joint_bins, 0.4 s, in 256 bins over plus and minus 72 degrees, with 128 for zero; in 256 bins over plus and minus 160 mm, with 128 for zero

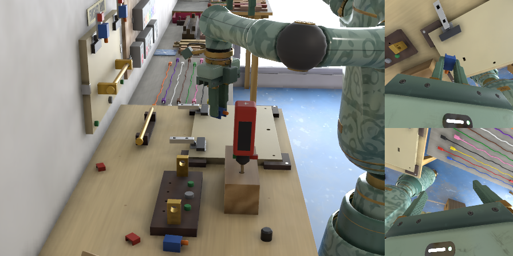R joints 124 65 -86 105 -131 146 -49, 438 -344 281, -1 1 -100, 57 -82 -1, 110. L joints 111 41 -98 104 -116 106 -8, 493 182 128, -1 0 -100, -61 -79 1, 23. Torso joints 269. Base. Camera 473 1430 593, 6 -92 -38, -100 -7 0

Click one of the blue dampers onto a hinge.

128 128 128 128 128 128 128 255 118 111 132 95 123 127 170 39 128 128 128 128
